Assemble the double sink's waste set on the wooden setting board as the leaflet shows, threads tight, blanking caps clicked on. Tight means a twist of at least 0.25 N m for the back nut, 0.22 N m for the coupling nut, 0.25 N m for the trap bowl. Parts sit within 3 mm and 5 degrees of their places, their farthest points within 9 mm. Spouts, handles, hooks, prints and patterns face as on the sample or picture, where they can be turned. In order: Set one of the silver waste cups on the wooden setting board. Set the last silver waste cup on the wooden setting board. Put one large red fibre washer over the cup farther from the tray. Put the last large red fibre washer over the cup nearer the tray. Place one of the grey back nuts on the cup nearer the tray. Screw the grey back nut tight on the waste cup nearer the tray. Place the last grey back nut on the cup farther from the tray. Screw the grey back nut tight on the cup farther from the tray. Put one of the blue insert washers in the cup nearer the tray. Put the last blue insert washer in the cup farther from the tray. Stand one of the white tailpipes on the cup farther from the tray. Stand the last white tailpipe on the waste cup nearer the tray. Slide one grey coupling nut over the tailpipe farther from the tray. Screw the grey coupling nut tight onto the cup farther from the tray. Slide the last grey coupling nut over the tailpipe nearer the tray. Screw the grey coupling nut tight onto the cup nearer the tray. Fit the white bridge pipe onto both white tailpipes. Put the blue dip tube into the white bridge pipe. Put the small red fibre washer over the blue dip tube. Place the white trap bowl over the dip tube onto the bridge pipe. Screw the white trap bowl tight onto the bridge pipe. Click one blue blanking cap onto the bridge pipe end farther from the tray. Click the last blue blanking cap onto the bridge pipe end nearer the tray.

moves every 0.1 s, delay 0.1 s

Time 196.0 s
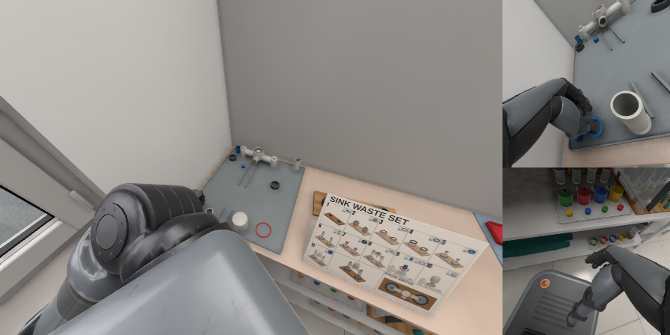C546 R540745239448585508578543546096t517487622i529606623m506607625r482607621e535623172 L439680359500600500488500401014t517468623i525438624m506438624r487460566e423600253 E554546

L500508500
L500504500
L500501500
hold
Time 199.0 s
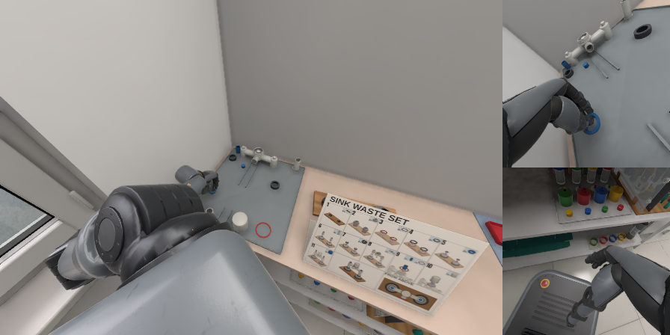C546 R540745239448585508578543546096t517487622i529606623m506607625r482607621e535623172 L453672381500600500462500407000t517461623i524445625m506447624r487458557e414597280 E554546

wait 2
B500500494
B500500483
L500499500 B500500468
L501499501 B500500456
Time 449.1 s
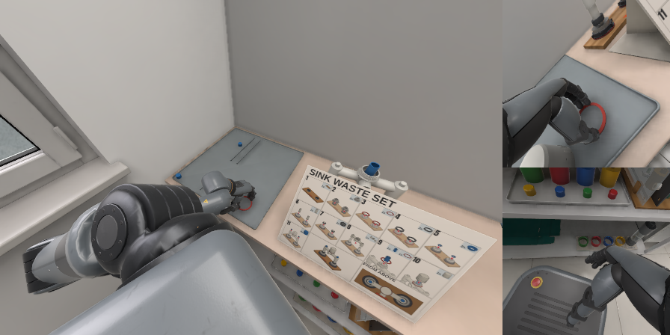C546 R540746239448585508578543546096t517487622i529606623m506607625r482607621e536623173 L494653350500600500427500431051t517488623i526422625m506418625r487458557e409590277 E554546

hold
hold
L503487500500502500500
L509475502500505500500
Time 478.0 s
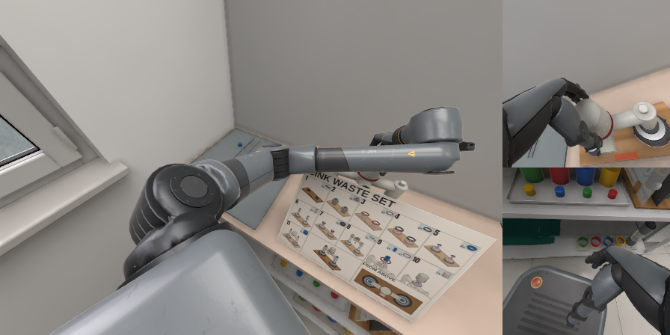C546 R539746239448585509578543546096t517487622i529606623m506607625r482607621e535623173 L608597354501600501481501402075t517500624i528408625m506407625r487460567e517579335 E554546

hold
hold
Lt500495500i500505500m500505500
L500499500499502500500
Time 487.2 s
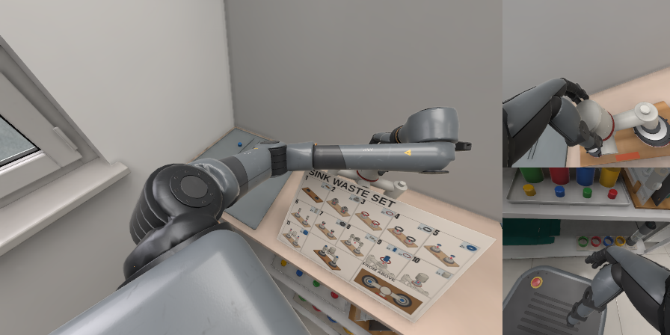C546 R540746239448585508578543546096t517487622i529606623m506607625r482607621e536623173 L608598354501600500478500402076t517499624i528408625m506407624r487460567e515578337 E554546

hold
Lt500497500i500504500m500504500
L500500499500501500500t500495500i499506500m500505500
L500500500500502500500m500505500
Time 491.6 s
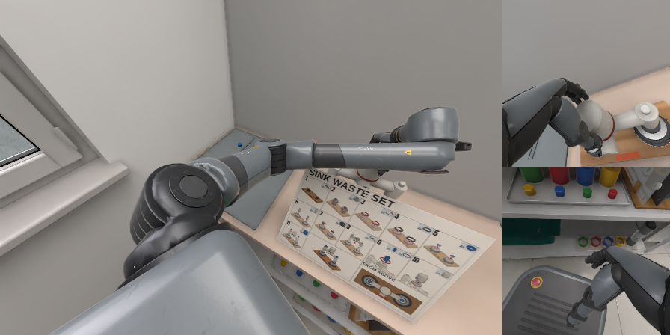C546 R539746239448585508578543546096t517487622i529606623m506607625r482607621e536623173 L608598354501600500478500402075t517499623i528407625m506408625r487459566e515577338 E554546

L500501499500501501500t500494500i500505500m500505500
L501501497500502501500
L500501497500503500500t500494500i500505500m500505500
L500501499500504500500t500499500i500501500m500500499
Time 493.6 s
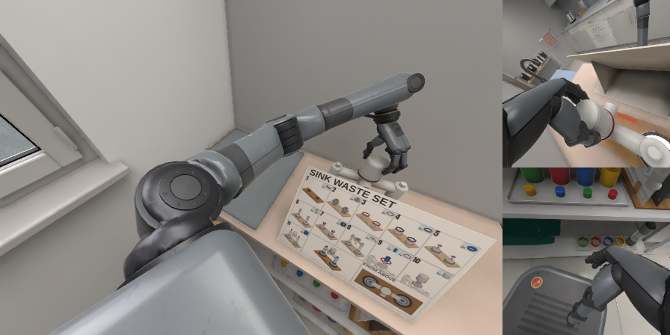C546 R540746239448585509578543546096t517487622i529606623m506607625r482607621e536623173 L607599354501600501459500591062t517493623i527416625m506414624r486457557e522560339 E554546

Lt500488500i500503500m500505500
L501501500500500500500t500491500i500502500m500504500
L501500500500499501500t500497500i500501500m500502500
L501501499499497502500t500501500i500499500m500499500r500500501
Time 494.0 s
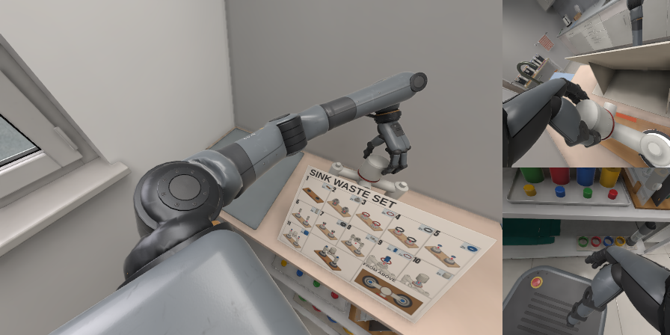C546 R540746239448585508578543546096t517487622i529606623m506607625r482607621e536623173 L608599354502600501460500591062t517493624i527415625m506413624r486457556e523560338 E554546

L500501499499492502500t500501500
L500500499499486501500t500501500i500498500m500498500
L499500500500471500500t500501500i500497500m500497500
L499500500500456500500t500504500i501494500m500495500r500500501
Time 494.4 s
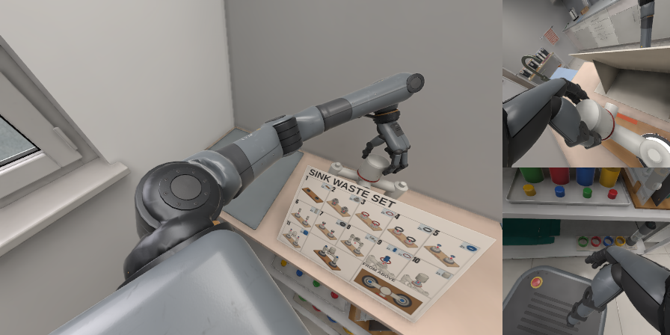C546 R539746239448585508578543546096t517487622i529606623m506607625r482607621e536623173 L607599354499600500444499583067t517496623i527413625m506412624r486457557e515565342 E554546

L497499500500448499500t500505500r500501504
L498498499500446499500t500503500r500501505
L499499498499446499500r500501505
L501499498499446499500t500499500r500501505
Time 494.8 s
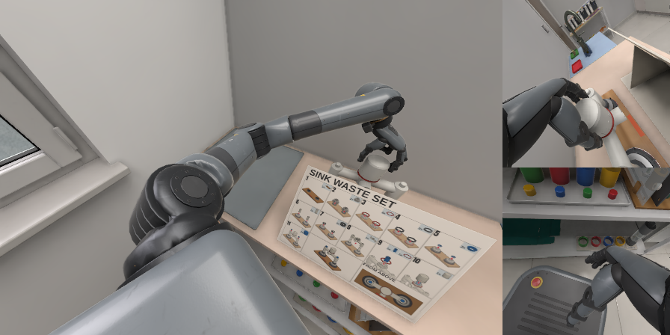C546 R540746239448585508578543546096t517487622i529606623m506607625r482607621e536623173 L607599354499600501402499522075t517500623i528408625m506408624r487458561e498573348 E554546

L502500498499445499500r500501504
L502500499500443499500r500501503
L502500499500442499500
L502499500500442500500
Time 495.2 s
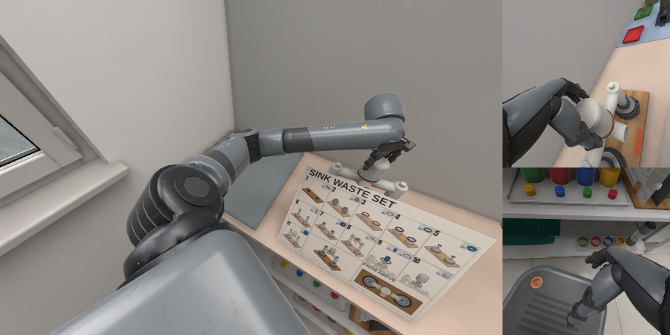C546 R540746239448585508578543546096t517487622i529606623m506607625r482607621e536623173 L607599353500600500418500443075t517499623i528408625m506408624r487460566e502577345 E554546

L502499501500442500500e543498480
L502500501500441501500
L501500500500455501500
L500500499500478501500
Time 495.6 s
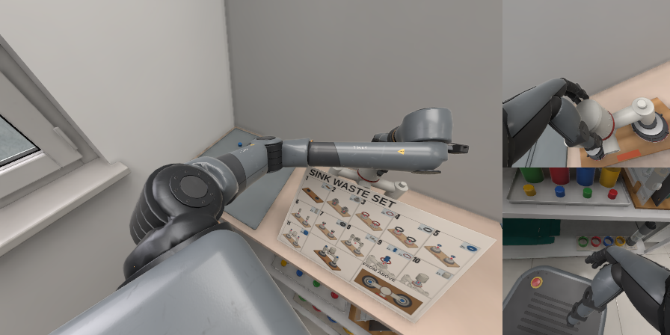C546 R540746239448585508578543546096t517487622i529606623m506607625r482607621e536623173 L608598354501600500488500401075t517499623i528408625m506408624r487460566e519576336 E554546

L499499500500494501500
hold
hold
hold
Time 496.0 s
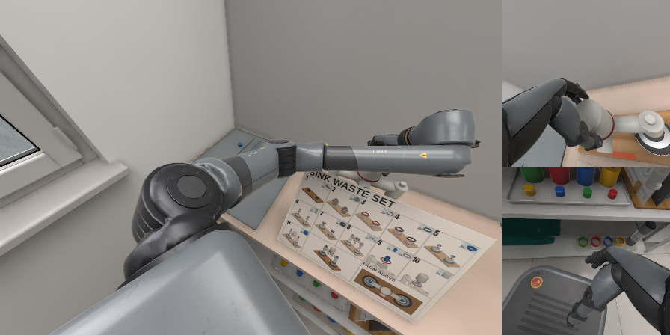C546 R540746239448585508578543546096t517487622i529606623m506607625r482607621e536623173 L608598354500600500499500400075t517499623i528408625m506408624r487460566e521576335 E554546

Lt500496500i500504500m500503500
L500500500500501500500t500494500i499506500m500505500
L499500501500502500500t500494500m500505500
L499500501500504500500t500495500i500504500m500505500
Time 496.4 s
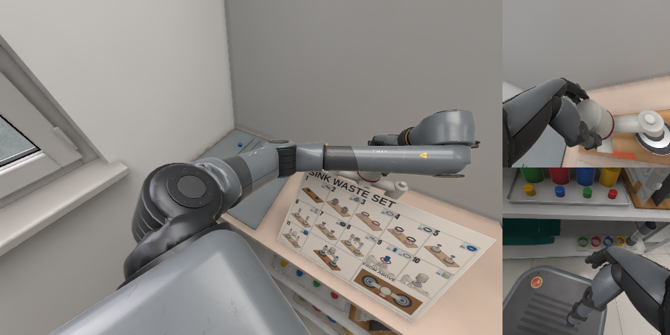C546 R539746239448585508578543546096t517487622i529606623m506607625r482607621e536623173 L608598354500600500498500400067t517495623i527412624m506411624r487460566e520576335 E554546

L500501500500508500500t500496500m500501500
L500501499500524500500t500485500i499507501m500506500r500500498
L500502499500541500500t501475498i499512500m500511499r500500497
L499503500500549500500i499512500
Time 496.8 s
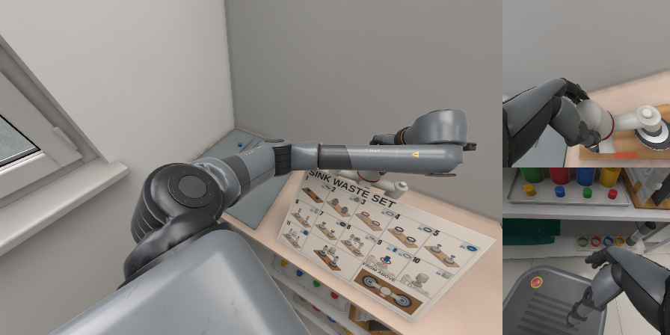C546 R539746239448585509578543546096t517487622i529606623m506607625r482607621e536623173 L608598354500600500472500404062t517491624i527414625m506412625r487460565e512577340 E554546

L498503500500551500500i499513499m500513498r500500497
L499504500500551501500t501479498i499512499m500512498r500500497
L499504501501551501500t501481498i499511499m500511498
L499504501500551500500t501483499i499509500m500509499r500500497
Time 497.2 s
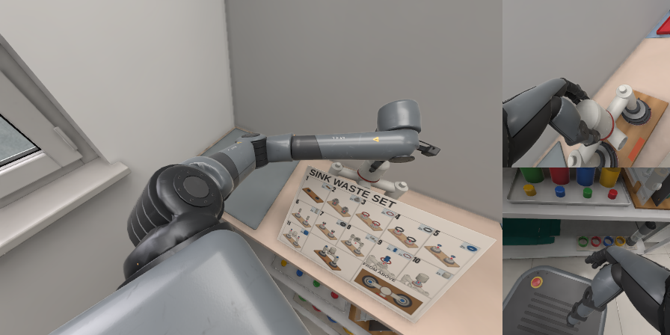C546 R540746239448585508578543546096t517487622i529606623m506607625r482607621e536623173 L608599353499600500414499449060t516491624i527415625m506413624r487460561e499576346 E554546

L499504501500551500500t501485499i499508500m500508499
L500504502500551501500t501487500i500507500m500507500r500499497
L500504502499550501500t501488500
L500505501499551501500
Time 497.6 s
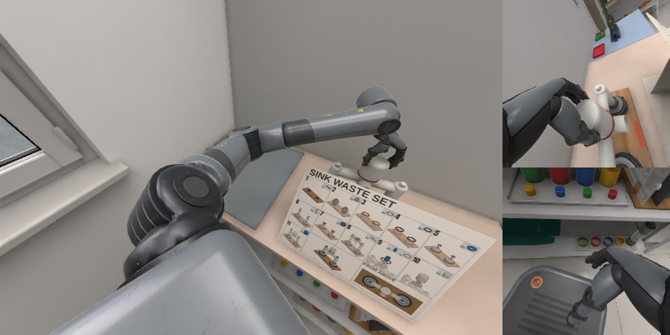C546 R540746239448585509578543546096t517487622i529606623m506607625r482607621e536623173 L608599354499600501402499522061t517492624i527415625m506413625r487459558e501571348 E554546

L500505501500551501500t501485499i499508500m500507499r500499499
L501504501500551501500t501483499m500508499
L501504501499548501500i499508500r500499499
L501504500499530501500r500499499
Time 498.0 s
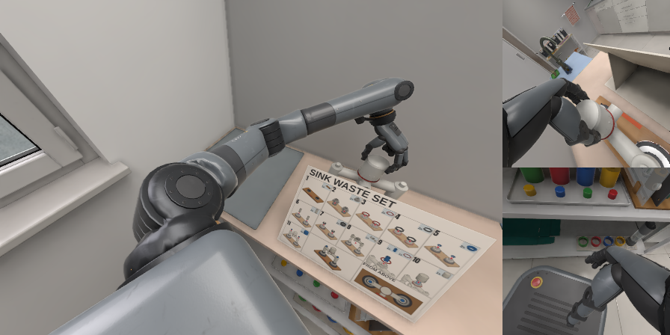C546 R540746239448585509578543546096t517487622i529606623m506607625r482607621e536623173 L608598354501600501444499583061t517492624i527415625m506414625r487458557e520561340 E554546

L500504499500511501500t500484499
hold
L500504499
L501500501500500500500t500488500i500506500m500505500
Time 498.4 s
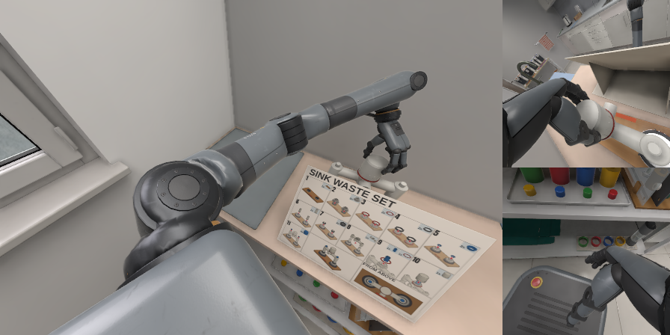C546 R540746239448585509578543546096t517487622i529606623m506607625r482607621e536623173 L608598354501600501459500591061t517492624i527415625m506414625r486457556e523559338 E554546

L501500500500499501500t500496500i500502500m500502500
L501501499499497501500t500501500i500499500m500499500
L500501499499492501500t500501500
L500500499499484500500t500501500i500498500m500498500
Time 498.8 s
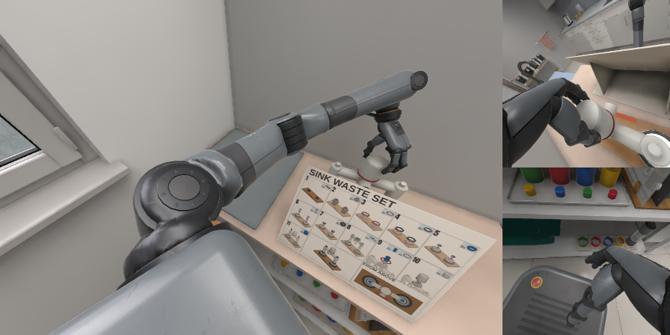C546 R540746239448585508578543546096t517487622i529606623m506607625r482607621e536623173 L608598354500600500456500590064t517494624i527414625m506413625r486457556e521560339 E554546

L500500500500469500500t501501500i500497500m500497500
L499500500500455500500t501504500i501494500m500495500r500501502
L497499499500448500500t501505500r500501505
L498499498499446499500t500504500r500503506
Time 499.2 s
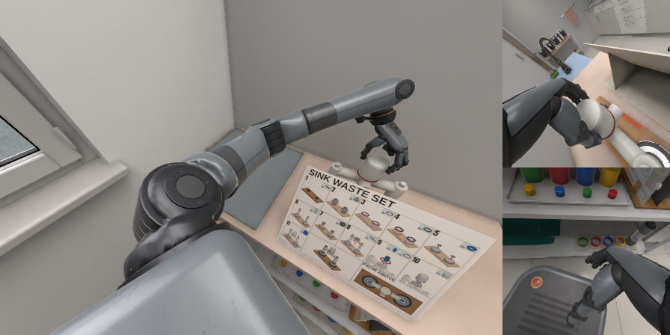C546 R540746239448585508578543546096t517487622i529606623m506607625r482607621e536623173 L607599354499600501417499556071t517497624i528410625m506409625r487458557e504570346 E554546

L500500497499446499500t499501500r500502507
L502500497499445499500r500501505
L502500498500444499500r500500504
L501500499500444499500
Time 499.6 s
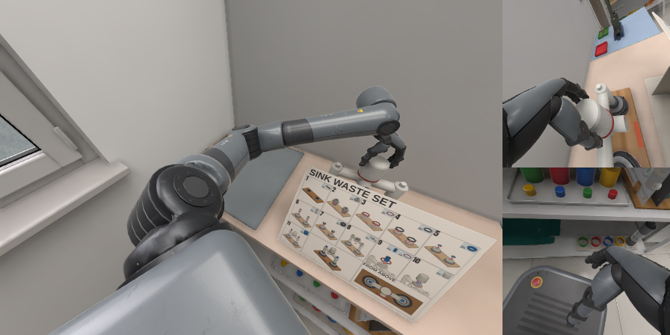C546 R540746239448585508578543546096t517487622i529606623m506607625r482607621e536623173 L607598353499600500402499479075t517499624i528408625m506408625r487460565e497574347 E554546

L501500500500442499500
L502500500500442500500
L503500500499441500500e544498479
L502500501499442501500
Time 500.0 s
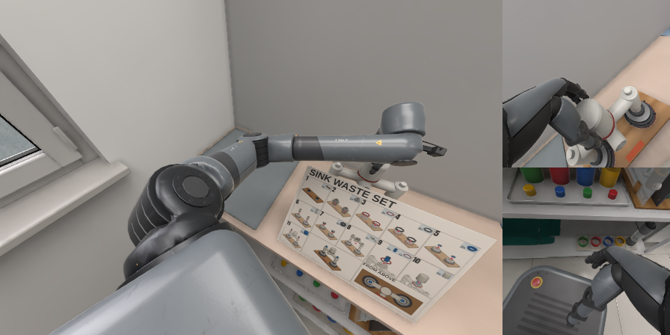C546 R540746239448585508578543546096t517487622i529606623m506607625r482607621e536623173 L608598353501600499452500412075t517499624i528408625m506408625r487460566e511576341 E554546

L501499501500457501500
L500500499501480501500
hold
L498500500500499501500
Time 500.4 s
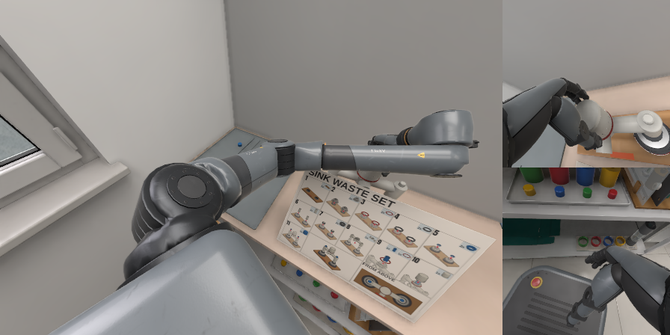C546 R539746239448585509578543546096t517487622i529606623m506607625r482607621e536623173 L608598354501600500499500400075t517499624i528408625m506408625r487460566e520575335 E554546

hold
hold
L500500499500501501500t500496500i500504500m500505500
L499500500500502500500
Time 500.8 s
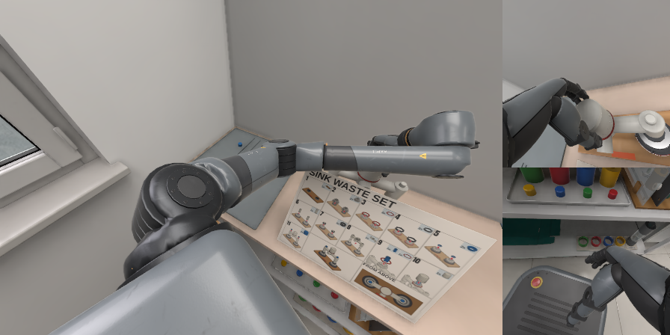C546 R539746239448585508578543546096t517487622i529606623m506607625r482607621e536623173 L608598353500600500500500400075t517499624i528408625m506408625r487460566e520575335 E554546

L498501500500503500500t500496500i500504500m500505500
L498501500500505500500t500496500i500504500m500505500
L499501500500517500500t500496500i500504500m500500499
L500500499500535500500t500501500i500501500m500501500
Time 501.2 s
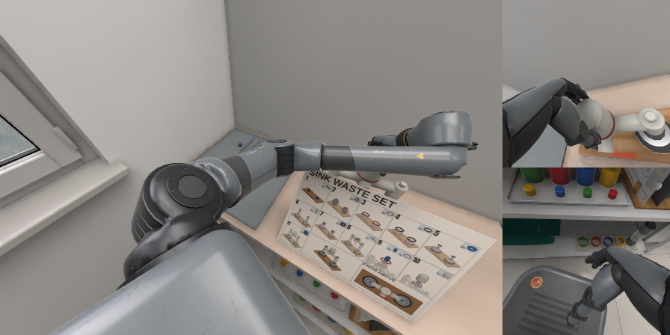C546 R540746239448585508578543546096t517487622i529606623m506607625r482607621e536623173 L607599353500600500492500400065t517494624i527412625m506413625r487460566e517576337 E554546

L500501499500547500500t501485499i499507500m500508499r500500499
L499502499500551500500t502470496i499515499m500516497r500500497
L499502499500551501500t502462493i499519499m500519497
L499502499500551501500t502469495i499517499m500516497r500500497
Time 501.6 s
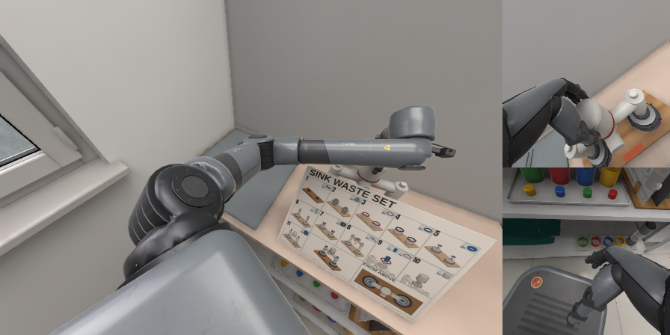C546 R540746239448585508578543546096t517487622i529606623m506607625r482607621e536623173 L608599353500600500430500428061t517491624i527413625m506414624r487460565e502577345 E554546

L499503500500550501500t501473496i499516499m500515498r500500497
L499504500500551501500t502480498i499512500m500513499r500500497
L499504501500551501500t502485499i499510500m500510499r500500497
L499504501500551501500t502490500i499507500m500508500r500500497
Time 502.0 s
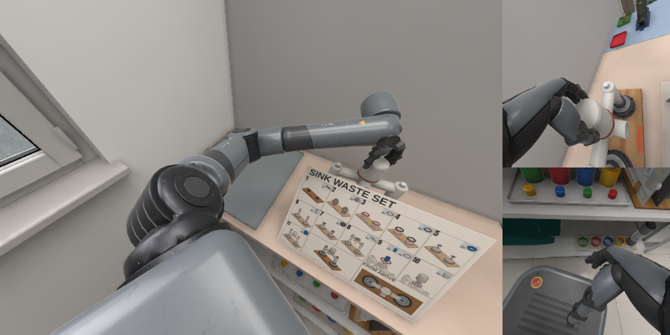C546 R540746239448585508578543546096t517487622i529606623m506607625r482607621e536623173 L607599353500600502400500496061t516491624i527413625m506414624r487460561e498573348 E554546

L500505501499550501500t501493500i500506500m500506500
L500505501499551501500r500499498
L499504500500551501500t500489499i499507500m500507499
L499504500500551502500t501485499i499509500m500509499r500499499
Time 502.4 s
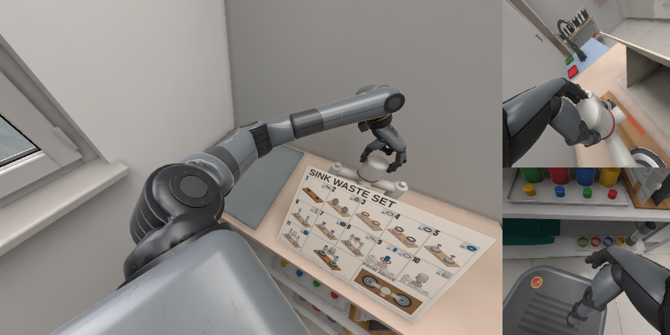C546 R540746239448585508578543546096t517487622i529606623m506607625r482607621e536623173 L607599354502600502424500565062t517492624i527414625m506414625r487459558e510567345 E554546

L499504499499538502500t501484499r500499499
L499504499499518502500r500499499
Lt501486500i500507500m500507500r500499499
Lt501487500i500506500m500506500r500499499
